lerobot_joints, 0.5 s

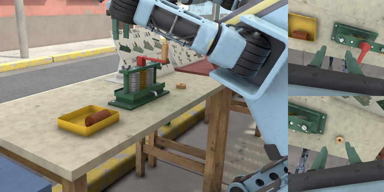R joints 156 36 -110 89 117 -92 22, 537 -211 1048, 0 0 -100, 45 -89 -1, 46. L joints 144 24 -89 77 -72 105 -128, 558 136 1083, 1 -1 -100, -4 -100 1, 50. Torso joints 346. Base. Camera -99 1039 1201, 50 -81 -30, -85 -53 1
{"right_j1.pos": 155.6, "right_j2.pos": 36.2, "right_j3.pos": -109.8, "right_j4.pos": 89.3, "right_j5.pos": 117.4, "right_j6.pos": -92.2, "right_j7.pos": 22.3, "right_grip.pos": 42, "left_j1.pos": 144.4, "left_j2.pos": 24.3, "left_j3.pos": -88.8, "left_j4.pos": 76.6, "left_j5.pos": -71.6, "left_j6.pos": 104.6, "left_j7.pos": -127.5, "left_grip.pos": 45, "t1.pos": 346.3, "forward.pos": 0.0, "left.pos": 0.0, "turn_left.pos": 0.0}

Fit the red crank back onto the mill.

{"right_j1.pos": 155.6, "right_j2.pos": 36.2, "right_j3.pos": -109.8, "right_j4.pos": 89.3, "right_j5.pos": 117.4, "right_j6.pos": -92.2, "right_j7.pos": 22.3, "right_grip.pos": 42, "left_j1.pos": 144.4, "left_j2.pos": 24.4, "left_j3.pos": -88.8, "left_j4.pos": 76.4, "left_j5.pos": -71.6, "left_j6.pos": 104.9, "left_j7.pos": -127.8, "left_grip.pos": 45, "t1.pos": 346.3, "forward.pos": 0.0, "left.pos": 0.0, "turn_left.pos": 0.0}
